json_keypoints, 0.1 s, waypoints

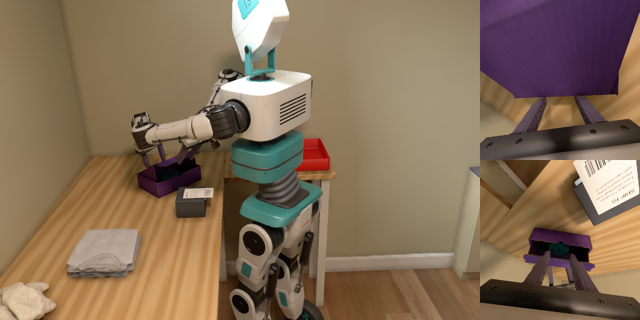R 395 90 159, 61 -7 -79, 11 99 0, 50. L 605 70 57, 9 -27 -96, 14 96 -26, 70. Base. Camera -810 1212 873, 58 -71 -41, -79 -62 -4
{"right": {"points": [322.0, 98.7, 253.9, 390.7, 55.9, 158.7, 398.5, 125.1, 158.7]}, "left": {"points": [594.3, 102.5, 171.8, 611.5, 112.5, 45.3, 598.8, 26.7, 68.6]}, "base": [0.0, 0.0, 0.000]}

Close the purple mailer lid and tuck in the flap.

{"right": {"points": [328.1, 97.8, 245.8, 397.3, 54.8, 151.0, 404.9, 124.2, 150.7]}, "left": {"points": [590.6, 101.8, 170.1, 605.2, 112.2, 43.2, 593.2, 26.2, 66.7]}, "base": [-0.3, 0.1, 0.000]}
